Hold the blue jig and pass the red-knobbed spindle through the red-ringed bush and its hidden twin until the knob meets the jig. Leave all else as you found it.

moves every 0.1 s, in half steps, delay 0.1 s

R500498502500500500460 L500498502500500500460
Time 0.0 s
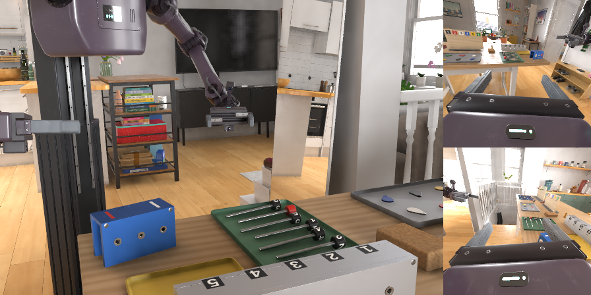C513 R434531439595507529530483406110e355453437 L506548544502507400400499498110e474487662

R508502502499500504460 L501498494501498504460
R524506502498500510460 L505496479504496511460
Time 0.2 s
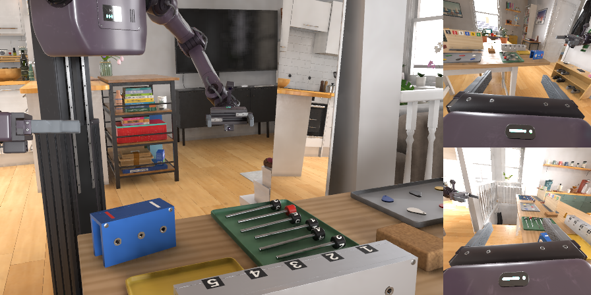C513 R434531439595508529530483406110e355453437 L506547544503508400400498497110e474487662

R546512498496502516500 L511492461506496520500
R566518497497502524500 L517488446508494527500
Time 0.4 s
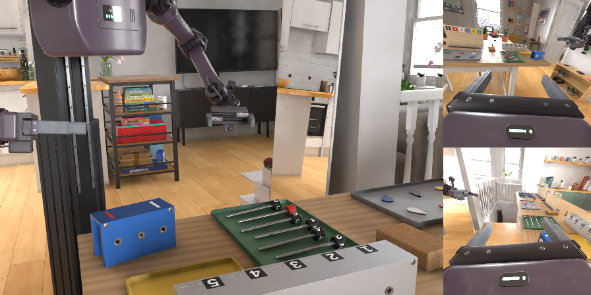C513 R439533438595514528530484406103e355451436 L508547539503510401401490496102e474489660

R581522498495502530460 L517488436511490531460
R582524499493502531460 L518490432513490534460
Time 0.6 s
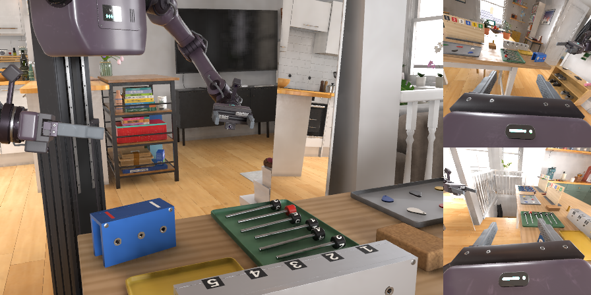C513 R449535438593524527531486406075e356448436 L510545532506514401403479491073e475493658

R582524499492502533460 L517490434513490534472
R582524499494504534468 L517490434511490533500
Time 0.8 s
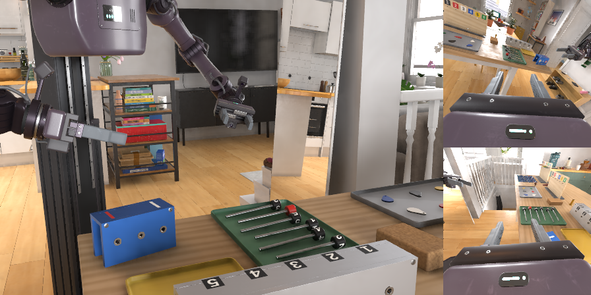C513 R458538438590536526532487406046e356448436 L512545524507520402407466486045e476497654

R582524499494504534500 L515494434511490533500
R581524496494502534500 L515496434513490534500
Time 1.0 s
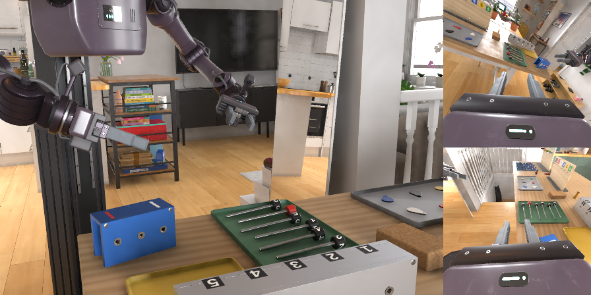C513 R468541437585547524532489406028e357453436 L514544516508524403413455482045e477502649

R581524496494502534500 L518496432513492534500
R579524496494504534500 L517496434513492534500
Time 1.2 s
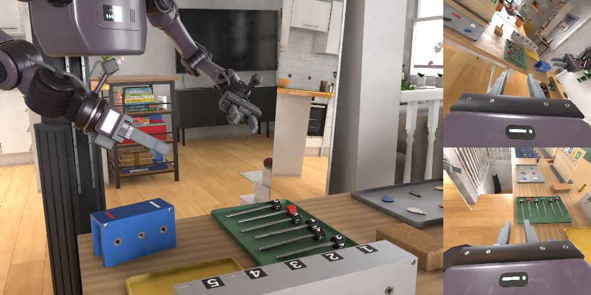C513 R477544437579557522533491406028e360462435 L516544508507530405420445476045e480507642

R579524498494504534500 L515496434511490533500
R581526498494502534500 L515498434511490533500
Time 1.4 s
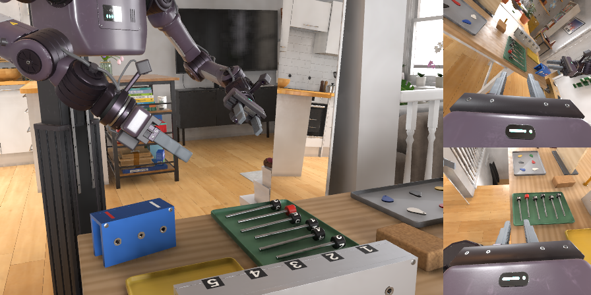C513 R487547436572567520532493406028e367474434 L518544501507535406429436471045e482510634

R580530500494502534500 L515500434513490534500
R578532500494502534500 L517502434513490534500
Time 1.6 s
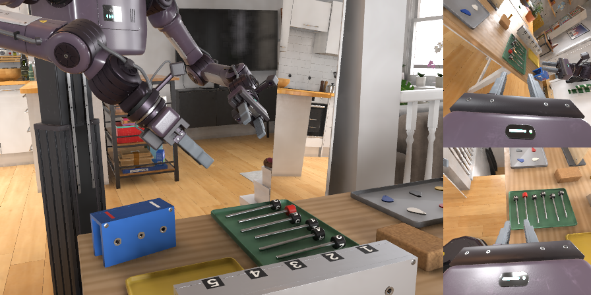C513 R496550435563576518532495406028e379483434 L520544493505540408439429465045e486513626

R576534501495502532500 L517508436511490533500
R576536501493502531500 L515512436511490533500
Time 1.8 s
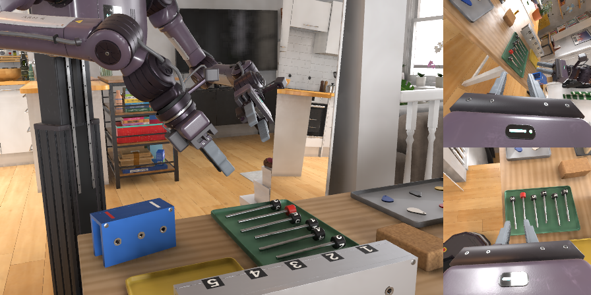C513 R505554435553583516532497405028e394487435 L522545485503544410450423460045e488514616

R567536501493502529500 L512514439511492531500
R559532501494502525500 L511514443510492529500
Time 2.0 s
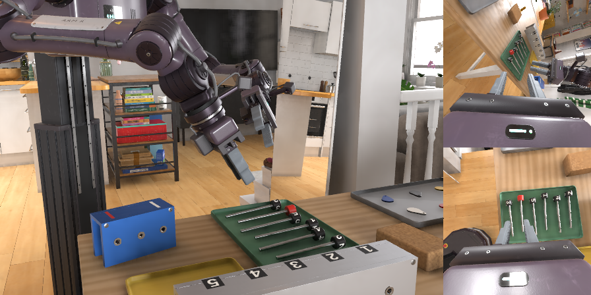C513 R513559435544589514532499405028e410488438 L524547478500548412462419455045e491514607

R545526500496502518500 L508512455509494525500
R529516501497502512500 L505508470507496516500
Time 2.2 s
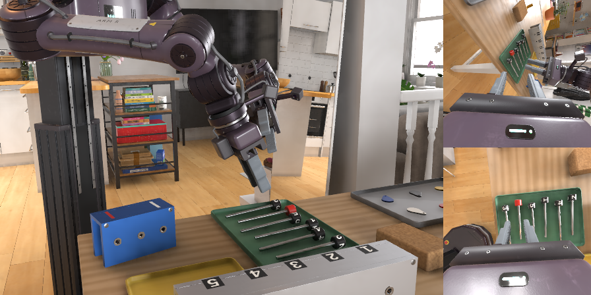C513 R519562435537592512532500405028e421486441 L525548472497551414471417452045e492513599

R512506501498502508500 L501502486502496509500
R503498503
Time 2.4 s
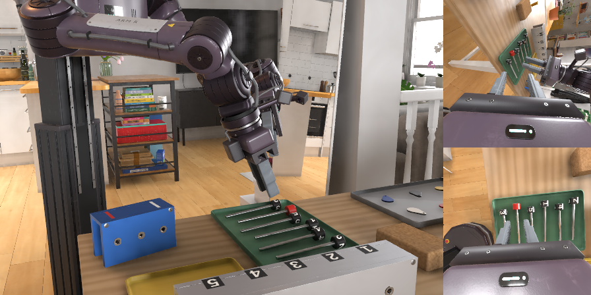C513 R521563434534593512531500405028e425485443 L526549470497552415475417451045e493513597

R497498503
hold
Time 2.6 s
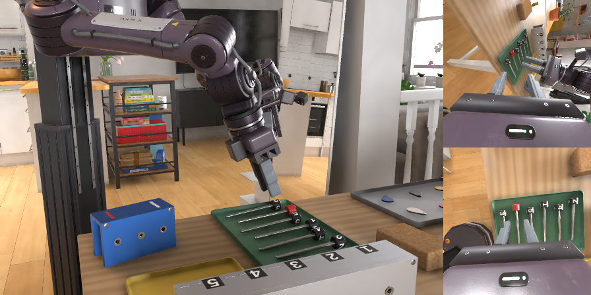C513 R521563435534593511531500405028e426485443 L526549470497552414475417451045e493513597

hold
hold
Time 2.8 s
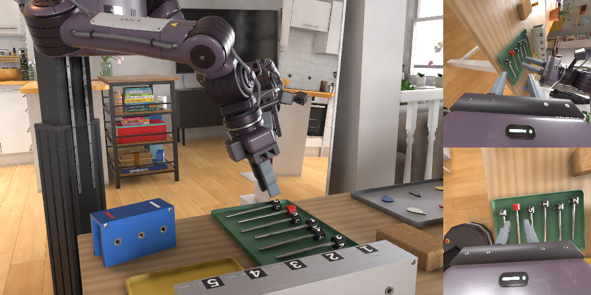C513 R521563434534593511531500405028e426485443 L526549470497552414475417451045e493513597

hold
R499496506 L499496504
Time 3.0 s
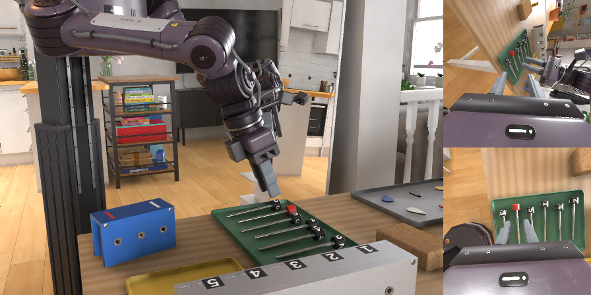C513 R521563434534593511531500405028e426485443 L526549470497552414475417451045e493513597

hold
R497496503
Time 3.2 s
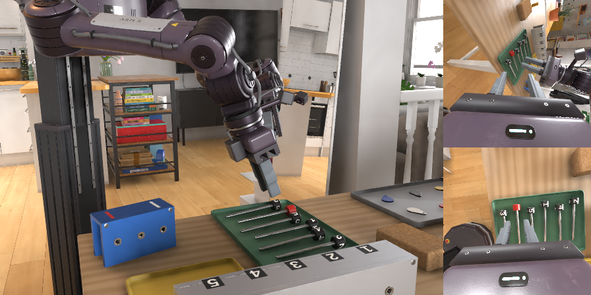C513 R521563435534593511531500405028e425485443 L526549470497552414475417451045e493513597

hold
hold
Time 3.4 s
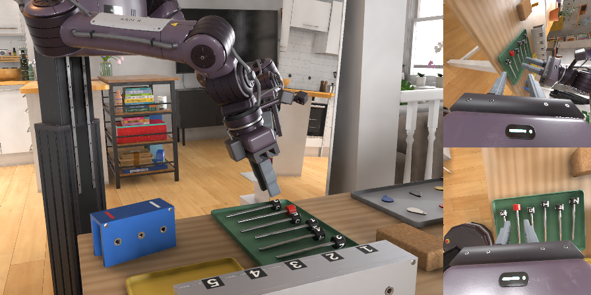C513 R521563435534593511531500405028e425485443 L526549470497552414475417451045e493513597

R501510502500500500490
R505524503498498500500
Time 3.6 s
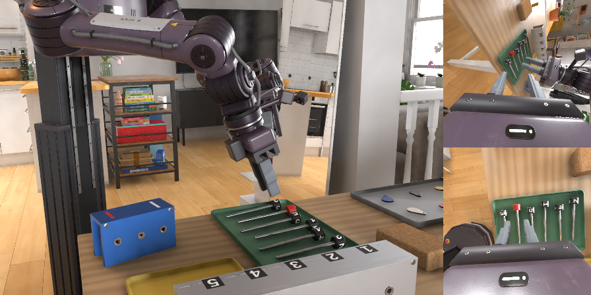C513 R521564435534593511531500405028e426486444 L526549470497552414475417451045e493513597

R509530506
R507530504
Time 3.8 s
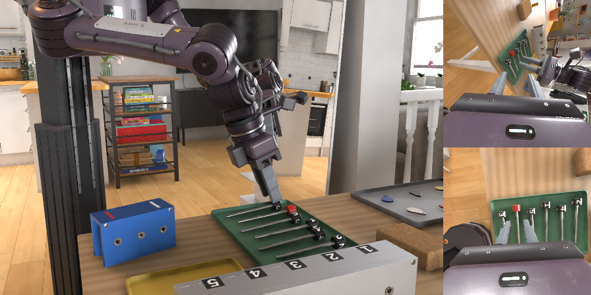C513 R522568435534593511532500405018e428486445 L526549470497552414475417451045e493513597

R503526503
R499522504
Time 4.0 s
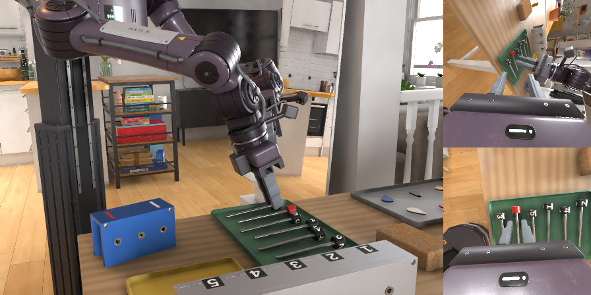C513 R523571435534593511532500405018e429487447 L526549470497552414475417451045e493513597

R497518503
R498516501
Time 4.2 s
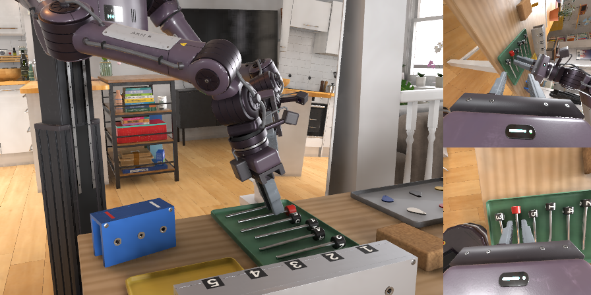C513 R523573435534593511532500405018e430488448 L526549470497552414475417451045e493513597

R500510502
R499504504
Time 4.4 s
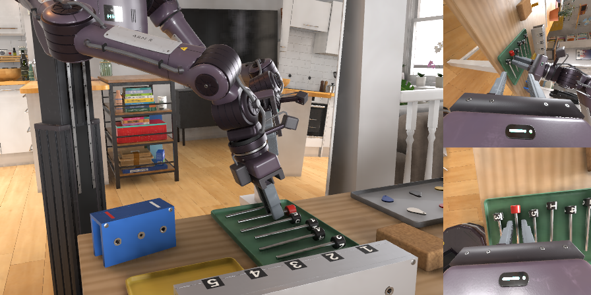C513 R523575435534593511532500405018e431488448 L526549470497552414475417451045e493513597

hold
R495498503
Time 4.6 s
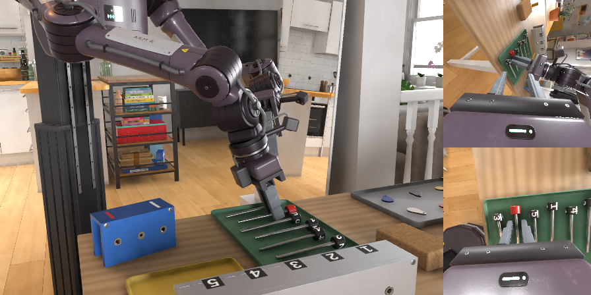C513 R523575435534593511532499405018e431488448 L526549470497552414475417451045e493513597

R495498503500500500482
hold
